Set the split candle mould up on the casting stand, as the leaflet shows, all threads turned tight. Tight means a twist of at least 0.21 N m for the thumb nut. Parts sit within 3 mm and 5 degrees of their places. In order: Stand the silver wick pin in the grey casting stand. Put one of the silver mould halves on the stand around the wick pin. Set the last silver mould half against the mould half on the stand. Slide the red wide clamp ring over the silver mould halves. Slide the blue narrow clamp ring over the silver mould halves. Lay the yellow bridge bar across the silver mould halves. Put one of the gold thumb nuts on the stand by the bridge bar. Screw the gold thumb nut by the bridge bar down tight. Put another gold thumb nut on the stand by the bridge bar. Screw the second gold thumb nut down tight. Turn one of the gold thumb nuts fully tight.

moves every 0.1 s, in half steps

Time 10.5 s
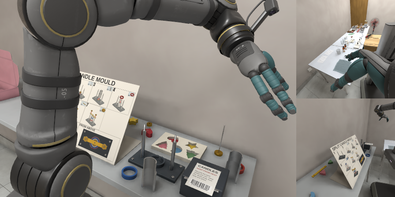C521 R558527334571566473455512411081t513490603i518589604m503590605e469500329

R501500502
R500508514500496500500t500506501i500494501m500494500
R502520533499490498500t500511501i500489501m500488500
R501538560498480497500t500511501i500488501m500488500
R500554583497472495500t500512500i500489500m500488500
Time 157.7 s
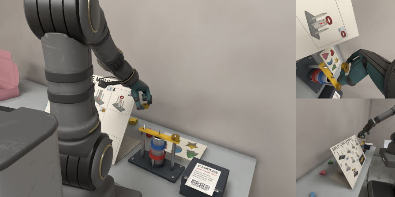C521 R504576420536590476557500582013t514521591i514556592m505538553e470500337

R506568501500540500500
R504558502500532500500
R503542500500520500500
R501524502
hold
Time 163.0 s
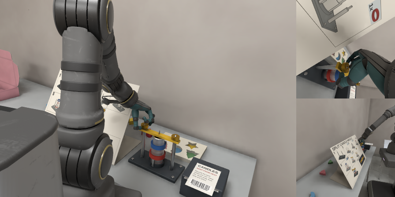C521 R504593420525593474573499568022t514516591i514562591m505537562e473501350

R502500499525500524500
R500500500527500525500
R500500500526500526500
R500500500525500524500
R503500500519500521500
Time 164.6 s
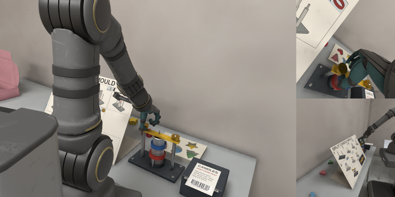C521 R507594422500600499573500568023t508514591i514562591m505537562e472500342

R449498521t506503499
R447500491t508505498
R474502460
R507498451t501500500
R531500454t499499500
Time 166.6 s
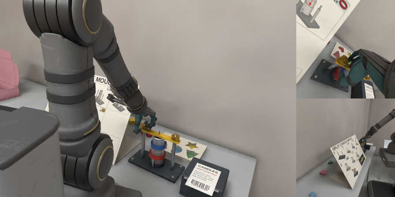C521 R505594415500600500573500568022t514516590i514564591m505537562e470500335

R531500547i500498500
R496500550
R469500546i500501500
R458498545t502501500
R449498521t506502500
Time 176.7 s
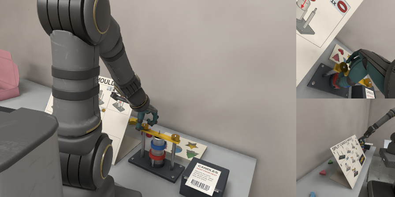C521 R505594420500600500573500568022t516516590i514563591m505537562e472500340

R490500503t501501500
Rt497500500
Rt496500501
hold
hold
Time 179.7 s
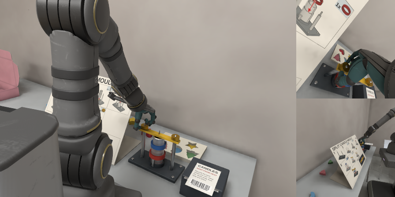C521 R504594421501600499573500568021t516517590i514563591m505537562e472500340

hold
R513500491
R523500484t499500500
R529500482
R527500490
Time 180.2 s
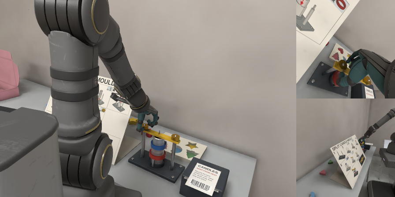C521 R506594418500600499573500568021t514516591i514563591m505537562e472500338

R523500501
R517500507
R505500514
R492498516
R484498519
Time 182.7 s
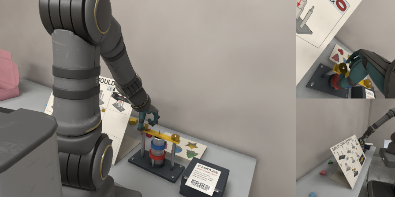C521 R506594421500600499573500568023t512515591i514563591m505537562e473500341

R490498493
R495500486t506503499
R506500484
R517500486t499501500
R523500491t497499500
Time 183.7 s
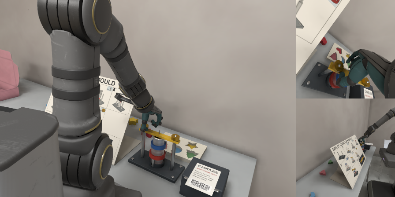C521 R509594420500600499573500568021t514516590i514563591m505537562e473500340

R483500517
R481500508
R479500495t503500500
R489500488t504500500
R504500482t504500500
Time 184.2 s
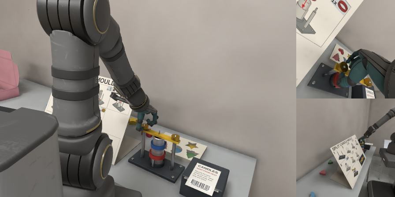C521 R505594420501600499573500568021t513516591i514563591m505537562e472500339

R520498486t501500500
R525500490
R522500499t499500500
R517500507
R505500514
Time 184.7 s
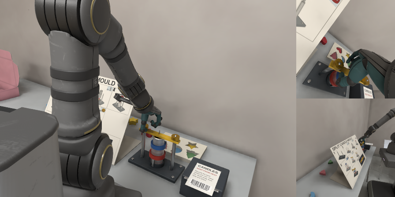C521 R509594418500600499573500568021t514516591i514563591m505537562e473500339

R494500516
R486500518
R486500518
R488500514
hold
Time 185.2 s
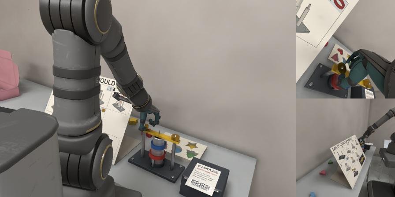C521 R507594421500600499573500568022t510515591i514563591m505537562e473500341

hold
Rt505501499
Rt505502499
Rt506502499
R496498501
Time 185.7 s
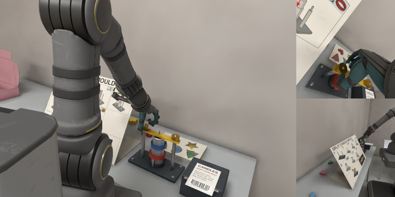C521 R507594421500600499573500568022t511515591i514563591m505537562e473500341

R488498494t506503499
R484500494
R484500499t504503499
R491500504t501501500
Rt498499500
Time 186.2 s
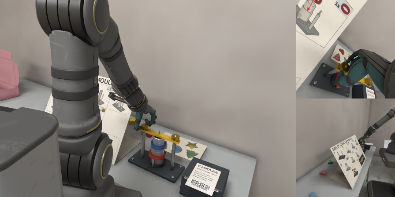C521 R504594420501600499573500568020t517518590i514563591m505537562e472500340

Rt497499501
hold
Rt498499500
hold
R510500493
R521500485
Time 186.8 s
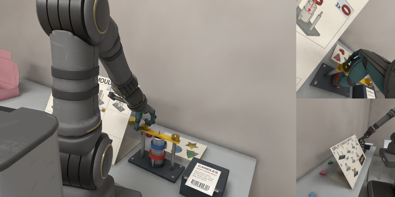C521 R504594420501600499573500568021t514516590i514563591m505537562e472500340

R529500482
R530500486
R524500495
R519500506
R508500514
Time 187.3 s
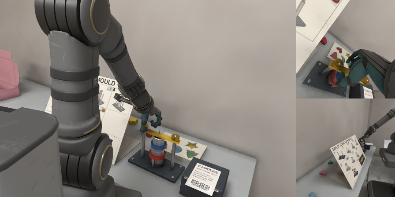C521 R509594418500600499573500568021t514516590i514563591m505537562e473500339

R494500516
R486498518
R483500517
R488500514
R491500511
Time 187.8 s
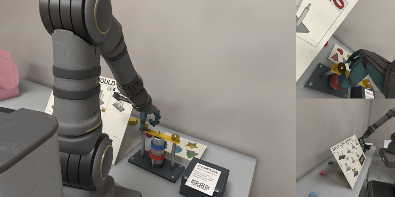C521 R507594421501600499573500568022t509516590i514563591m505537562e473500341

Rt505500501
Rt506501500
Rt507501500
Rt507502500
R496500501
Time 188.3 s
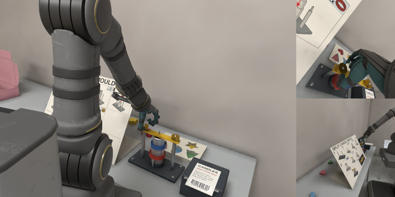C521 R506594421500600499573500568023t512514591i514563591m505537562e473500341

R488500494t506503499
R492500486
R504500482
R518500484t500501500
R525500490t497500500
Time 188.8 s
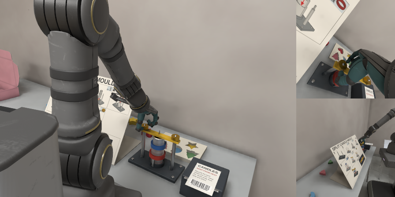C521 R506594418500600500573500568020t517517590i514563591m505537562e472500338

R523500498t496499500
R519500506t497499500
R508500511
R494500516
R486498518
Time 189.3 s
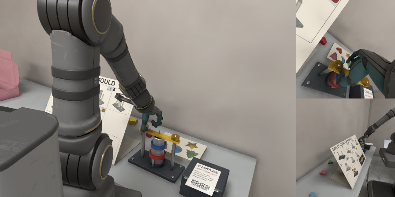C521 R509594419500600499573500568021t514516590i514563591m505537562e473500340

R484500519
R487500516
hold
Rt506500500
hold
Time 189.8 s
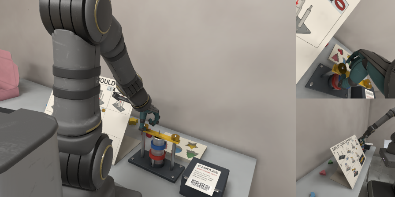C521 R507594421500600499573500568022t509516590i514563591m505537562e473500341

Rt507501500
Rt508501500
R494500502t508501500
R485500493t508502500
R483500493t508502499
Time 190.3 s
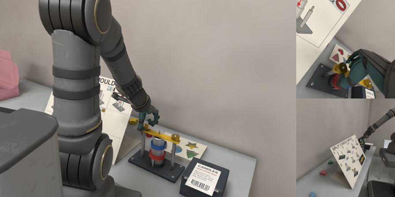C521 R506594421500600500573500568022t514515591i514563591m505537562e473500340

R484498499
R492500503t499501500
Rt496500500
R500500503t495499500
Rt497499500
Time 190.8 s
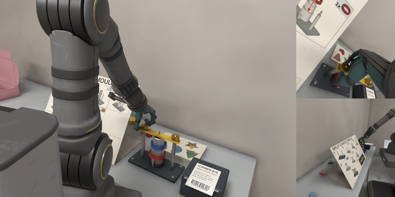C521 R504594421501600499573500568021t515517590i514563591m505537562e472500340

hold
hold
R500490500
R500474500
R501452502
R501432502
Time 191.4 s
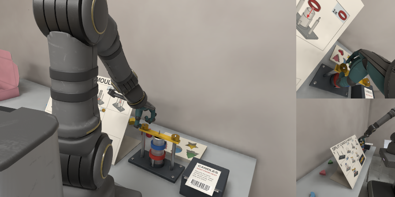C521 R503590421501600499573500568021t514516590i514563591m505537562e472500337

R503430500e506502457
R502438499
R500458500
R501478502
R501492502
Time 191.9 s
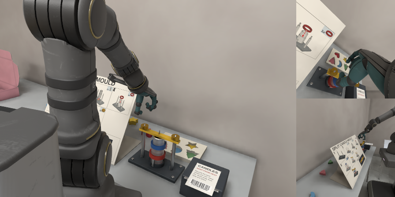C521 R503578421500600499573500568021t514516590i514563591m505537562e473500330

hold
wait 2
Rt500498504i500504505m500500505
Rt500491511i500512512m499503519
Rt502481514i502521513m498522537
Rt499477509i503519508m498542537
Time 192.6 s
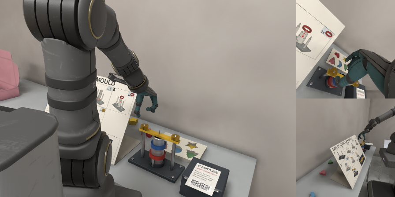C521 R504578421501600499573500568048t515503604i514581605m504546591e473500330

Rt499482502i504511502m499549523
Rt498491499i503505499m500530507
Rm500517500
hold
Rt500506501i500497501m500498500
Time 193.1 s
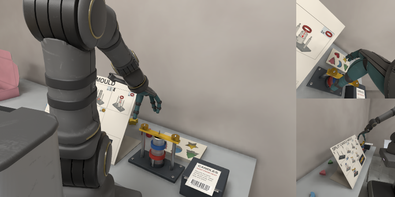C521 R504578421501600499573500568081t513490603i518589604m503588605e473500330

R501502502500494500500t500511501i500491501m500489500
R501504502500484500500t500513501i500487501m500489500
R501508502501472502500t500512500i500489500m500489500
R501510502501464502500t500511500i500490500m500488500
R501512502501458502500t500512500i500490500m500488500
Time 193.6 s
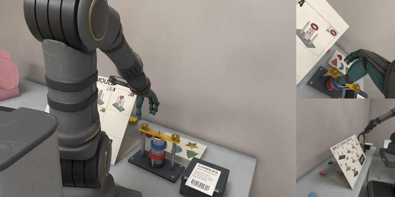C521 R503580421500600500561500579051t513508605i518572606m503571606e474501329

R501512502500456500500t500506500i500490500m500495500
R501514502500454500500t500504500i500497500m500495500
R501514502500454500500t500500499i500499500m500498500
R500514503500456500500t500509499i500495499m500495499
R501512502498458501500t500502500i500497500m500498500
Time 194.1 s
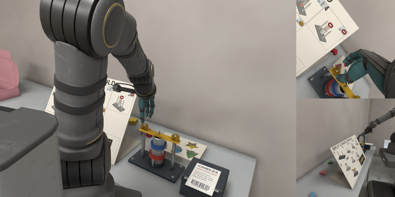C521 R503583421500600500532500595035t513516604i517563605m503563605e479501327

R501514502498466501500t500507499i500494499m500497499
R501514502500474500500t500498500i500501500m500501500
R501518502500484500500m500501500
R501518502
R500520500500496500500
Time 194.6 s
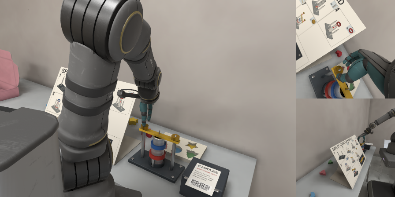C521 R503586421500600499517501599035t513516604i518563605m503564605e485502328

R500522500
R500522500
R501520502
R501514502
hold
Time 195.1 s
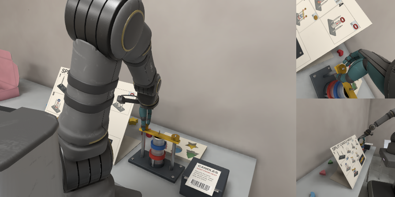C521 R503590421500600500516500599036t513515604i518563605m503564605e485502330

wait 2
Rt500502500i500498500m500498500
Rt500505500i500495500m500495500
hold
Ri500495500m500495500
Rt500503500i500495500m500495500
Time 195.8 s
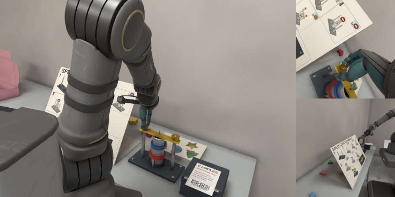C521 R503590421500600500516500599026t513519604i517558605m503558605e485502331

Rt500498500i500495500m500495500
Ri501500500m500495500
Ri500501500m500495500
Rt500504500i500496499m500499500
Rt501514497i499489497m500496498
Rt502524493i499483494m500493496
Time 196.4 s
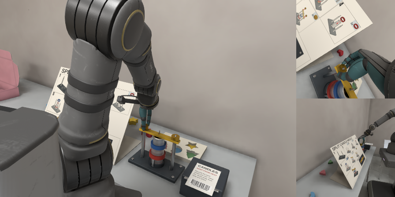C521 R503590421500600500516500599021t513521604i518555605m503553605e485502331

Rt501519495i499486496
Rt501516495i499488496m501495497
Rm501495498
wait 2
R503498500500514500500
R503498500500528500500
R503500500500538500500
R500500500500538500500t502516496
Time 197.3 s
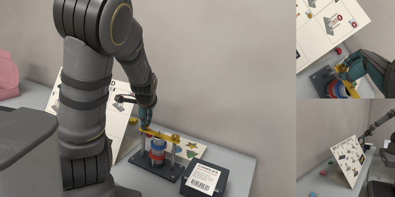C521 R503590421500600500528500596021t512521604i517555605m503554605e480501332

R501500502500526500500t503517496
R502500499500514500500t504518495i500486496m500494498
Rt504519495
Rt504520494
Ri499485495
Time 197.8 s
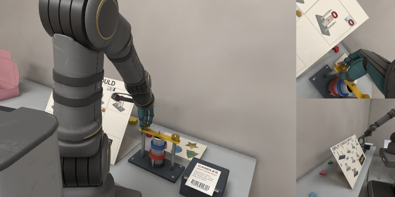C521 R503590421500600500539500592020t513522604i518555605m503554605e476500334

R501500502t502516495i499487496
hold
R501500502500508500500
R501500502500520500500
R502500499500532500500
R500500500498538501500
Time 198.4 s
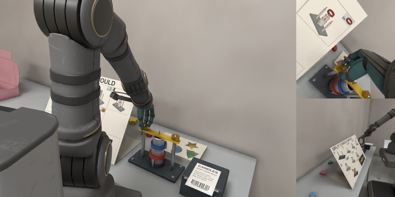C521 R503590421500600500550500586020t512521604i519554605m503554605e474500335

R500500500500534500500
Rt504518495i498487495
Rt504520494i498485495
Rt505523492i498484494m501493497
Rt503516495i499488496m501495498
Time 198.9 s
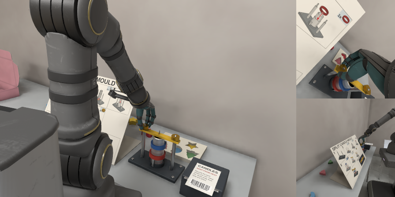C521 R503591421500600500560500580020t513522604i517555605m503554605e472500336

Rt503518495i499487495
R501500502500508500500t503521493i500484494m500493498
R501500502500522500500t503516495i500487495m500495498
R501500502500534500500i499487496
R501500502500540500500t503519494i498486495m501494498
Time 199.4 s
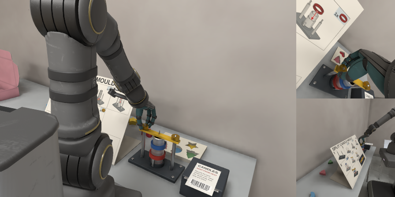C521 R503591421500600500570500571020t513521604i518555605m503554605e472500337

R501498502500532500500t504522493i498485495
R500498500500520500500t503520494
Rt503517495i500487496m500495498
Rt503518495
R501500502t504520493i500484494m500493497
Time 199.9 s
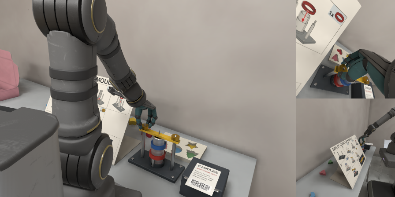C521 R503590421500600500578500563020t513522604i519555605m503554605e471500339

Rt504523492i498483494
R501500502501508502500t504517495i498487496m500494498
R501500502500520500500
R500500500500532500500t504520494i499485495
R500500500500538500500t504523492i499483494m501493497
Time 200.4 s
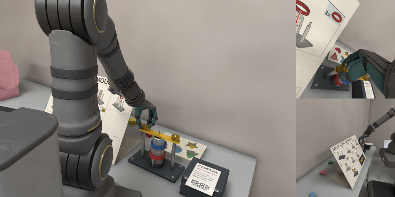C521 R503590421500600500585500553020t513522604i517555605m503554605e471500340

R500500500500534500500t504524491i499482493
hold
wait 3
Rt502512497i500491497m500496499
Rt500499500i500499500m500499500
Ri500501500m500501500
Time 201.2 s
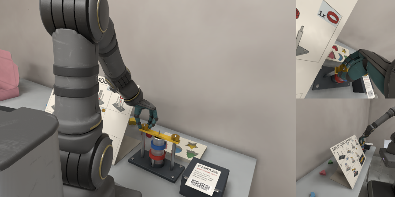C521 R503590421500600500591500542021t513521604i517556605m503554606e472500343

Rt500499500i500501500m500502500
Rt500499500i500502500m500502500
Rt500498500i499502500m500503500
Rt500494500i500507500m500508500
Rt500495500
Ri501504500m501505500
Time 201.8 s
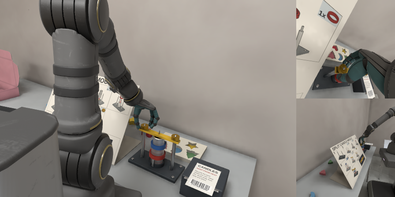C521 R503591421500600500591500542036t512515604i517564606m503563606e472500343

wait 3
R503498500
hold
hold
R501500502
hold
hold
R501500502500494500500
R500500500500484500500
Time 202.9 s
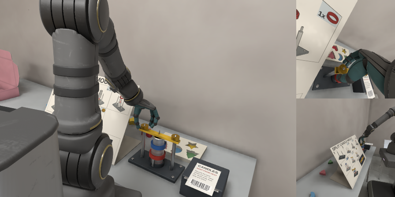C521 R503590421500600500590500543037t512515604i518564606m504564606e472500343

R502500499500472500500
R502500499500464500500
R503500500500458500500
R501500502498456501500
R501500502498456501500
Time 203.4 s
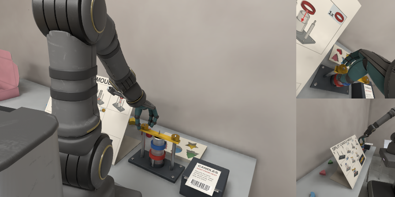C521 R503590421500600500576500565037t512515604i518564606m504564606e471500338

R500500500498456501500
R502500499500456500500
R503500500500454500500
R501500502500454500500
R501500502500454500500
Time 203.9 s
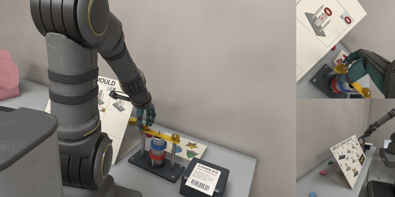C521 R503591421500600499551501586037t512515604i518564606m504564606e473500335

R501500502500456500500
R503500500500456500500
R503500500500456500500
R503500500500458500500
R501500502500464500500
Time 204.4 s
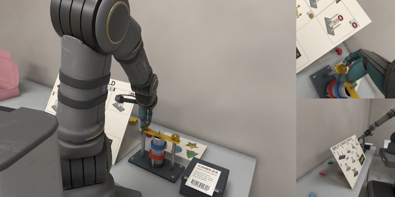C521 R503590421500600500520500598037t512515604i518564606m504564606e481501332

R500502500498474501500
R500502500500484500500
hold
R503500500
hold
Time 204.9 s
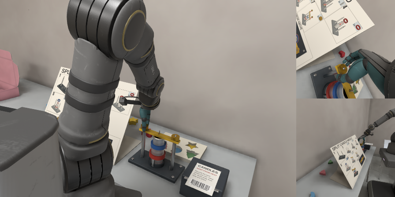C521 R503591421500600500508500600037t512515604i518564606m504564606e486502331

hold
Rt500503501i500496500m500496500
Rt500505501i500494500m500494500
Ri500494500
Rt500506500i500493500m500494500
Rt500506500i500493500m500494500
